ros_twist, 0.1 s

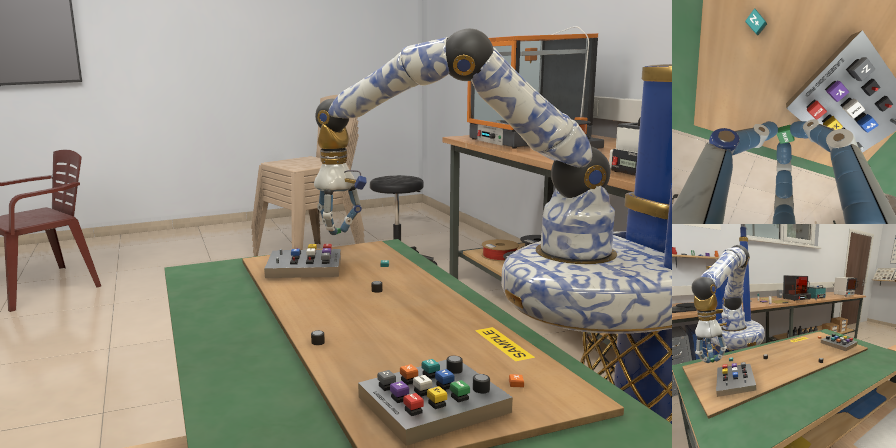R 503 -265 85, 0 -1 -100, 99 -13 0, 18, tips 0 -17 146, 15 8 146, -15 9 146. Base. Camera 892 1092 462, -27 -93 -25, -96 28 -4

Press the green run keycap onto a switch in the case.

twist: {linear: {x: 0.137, y: 0.019, z: 0.001}, angular: {x: 0.00, y: 0.00, z: -1.46}}
gripper: {position: 0.003}
thumb: {thumb_x: 0.000, thumb_y: 0.000, thumb_z: 0.000}
index: {index_x: 0.000, index_y: 0.000, index_z: 0.000}
middle: {middle_x: 0.000, middle_y: 0.000, middle_z: 0.000}
cmd_vel: {linear: {x: 0.000, y: 0.000}, angular: {z: 0.00}}
